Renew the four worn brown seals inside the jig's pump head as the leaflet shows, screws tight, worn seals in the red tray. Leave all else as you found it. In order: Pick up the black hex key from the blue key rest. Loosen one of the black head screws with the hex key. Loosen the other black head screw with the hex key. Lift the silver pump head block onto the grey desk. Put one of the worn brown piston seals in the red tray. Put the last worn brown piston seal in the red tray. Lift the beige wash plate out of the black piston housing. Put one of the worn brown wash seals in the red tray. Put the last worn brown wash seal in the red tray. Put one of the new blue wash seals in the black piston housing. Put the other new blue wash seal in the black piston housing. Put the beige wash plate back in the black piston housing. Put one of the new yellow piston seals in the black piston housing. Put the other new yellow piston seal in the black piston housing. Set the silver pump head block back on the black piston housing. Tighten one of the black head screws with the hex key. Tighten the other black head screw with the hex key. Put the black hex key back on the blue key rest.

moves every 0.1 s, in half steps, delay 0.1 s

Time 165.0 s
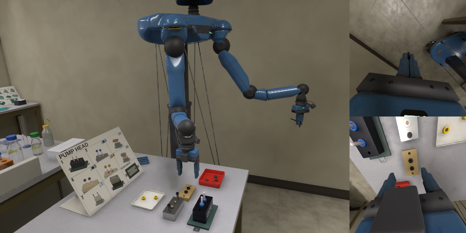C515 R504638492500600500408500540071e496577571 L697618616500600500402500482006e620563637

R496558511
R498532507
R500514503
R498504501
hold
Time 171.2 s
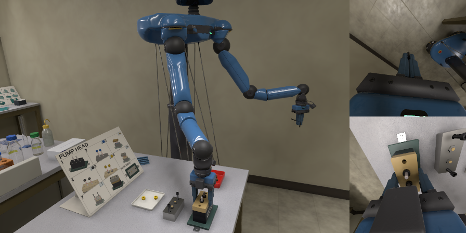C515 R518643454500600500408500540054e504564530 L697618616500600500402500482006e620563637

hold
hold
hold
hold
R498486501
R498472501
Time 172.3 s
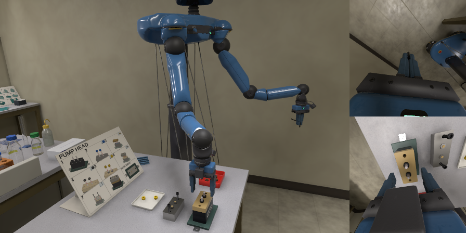C515 R517629455500600500410500543071e503566534 L697618616500600500402500482006e620563637

R449462529502542499460
R431482541502558499500
R417496547500568500500
R411500551501574502473
R409500553501576502500
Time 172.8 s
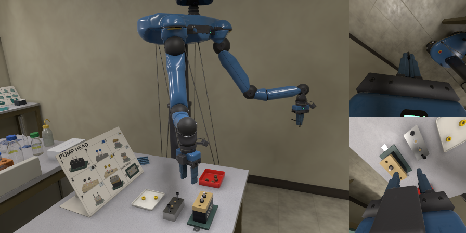C515 R499622464500600500441500581034e496572545 L697618616500600500402500482006e620563637

R411500551500574500500
R412504553500574500500
R415518551501570502500
R419536545501564502500
R434564536500546500500
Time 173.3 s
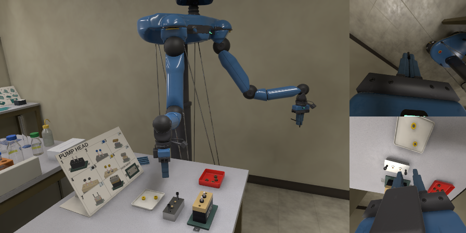C515 R475625478500600500507500600029e491575557 L697618616500600500402500482006e620563637

R452588527500526500500
R472592516501512502500
R485582509
R492558506
R495534504498498501500
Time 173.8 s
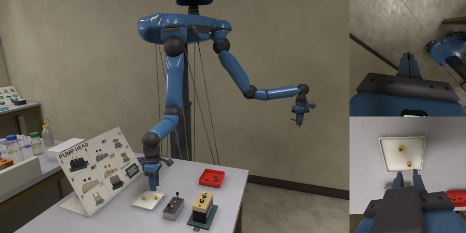C515 R465647484500600501526499597029e489575558 L697618616500600500402500482006e620563637

R498516501
R500504500
hold
hold
R502508503
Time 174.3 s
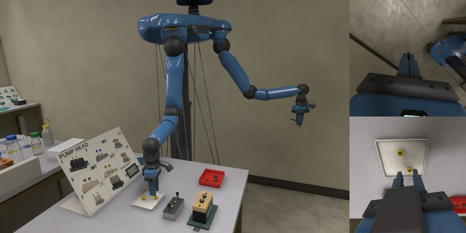C515 R465650484500600500525500597029e489575558 L697618616500600500402500482006e620563637

R505518509
R503528508
R502534503
R500528500
R500516500
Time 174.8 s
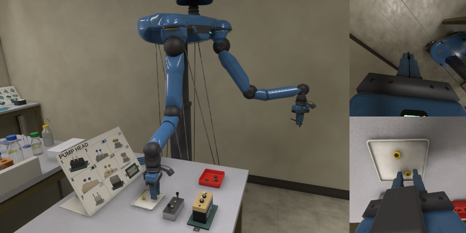C515 R466657485500600500525500597029e489575558 L697618616500600500402500482006e620563637

R500506500
hold
hold
R500498500500500500484
hold
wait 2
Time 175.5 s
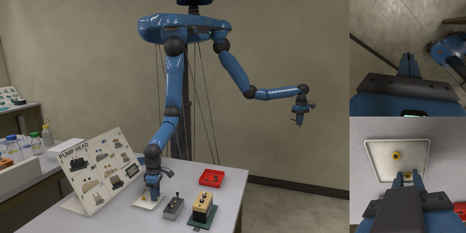C515 R466658485500600500525500597024e489575558 L697618616500600500402500482006e620563637

hold
hold
R500500500500500500494
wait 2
R500488500
R500470500
R500450500
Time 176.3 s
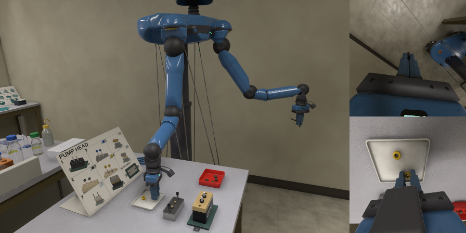C515 R466655485500600500525500597017e490575559 L697618616500600500402500482006e620563637

R503436498500496500500
R509430495500492500500
R515430491500486500500
R525434483502478499500
R532442475502472499500
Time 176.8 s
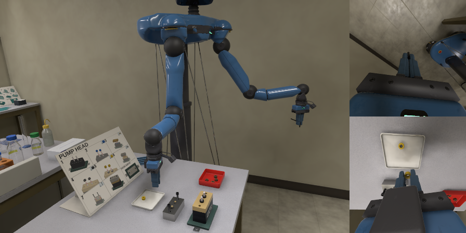C515 R469636483500600500514500599017e491575560 L697618616500600500402500482006e620563637

R541450468500464500500
R550460464500456500500
R558470457502448499500
R569480452502440499500
R580488443499430498500
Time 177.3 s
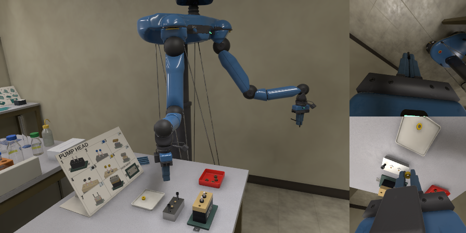C515 R482626474500600500476499597017e492574554 L697618616500600500402500482006e620563637

R586496438499424498500
R588500434500422500500
R588502437500424500500
R581506442499436498500
R572512449499450498500
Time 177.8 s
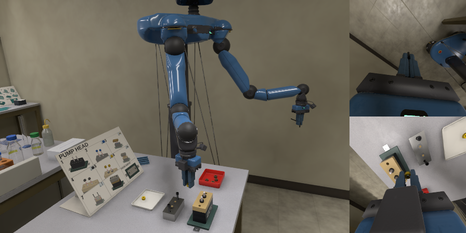C515 R508627455499600500415499553017e500567535 L697618616500600500402500482006e620563637

R550514464499470498500
R528512481499488498500
R511506491
hold
R498500501500500500500
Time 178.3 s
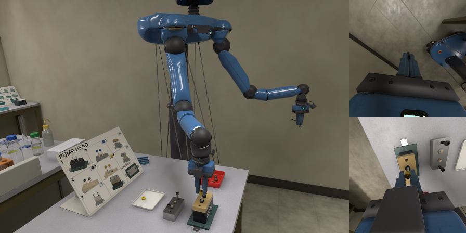C515 R516629450500600500409500540017e503563529 L697618616500600500402500482006e620563637

R498500501
R500502500
R500510500
R498516501
R498518501
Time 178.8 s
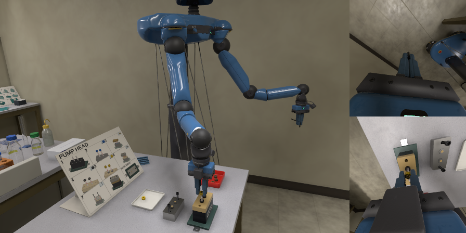C515 R516631450500600500408500540017e503563528 L697618616500600500402500482006e620563637

R500518500
R500518500
R500520500
R500516500
R500512500500500500511
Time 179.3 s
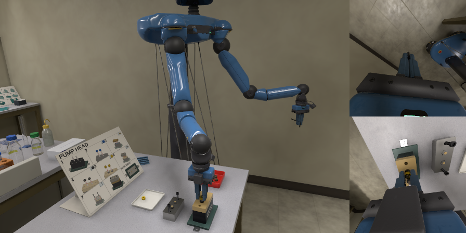C515 R516636450500600500409500540017e503563527 L697618616500600500402500482006e620563637

R500506503
R500502503
hold
hold
hold
R500486500
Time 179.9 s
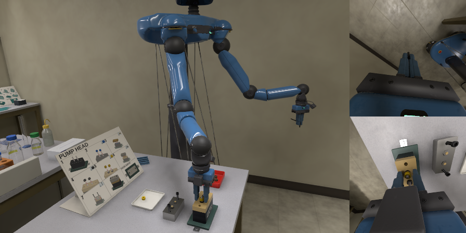C515 R516637450500600500409500540028e503563527 L697618616500600500402500482006e620563637

R498472501
R492458503500504500500
R483454508500508500500
R465472520500520500500
R443500534500532500500
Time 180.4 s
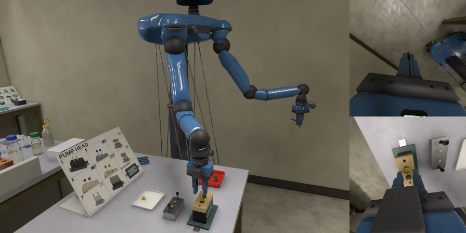C515 R513628451500600500411500545028e501565532 L697618616500600500402500482006e620563637

R420520544500544500500
R406532552500552500500
R399538556500554500500
R397538557500556500500
R400538557501556502500
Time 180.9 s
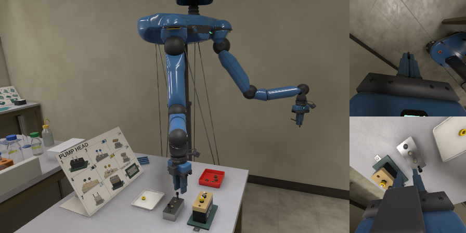C515 R489636465500600500439501580028e493572546 L697618616500600500402500482006e620563637

R400538557501556502500
R400538557501556502500
R402536556500554500500
R412532550500548500500
R425528543500542503500
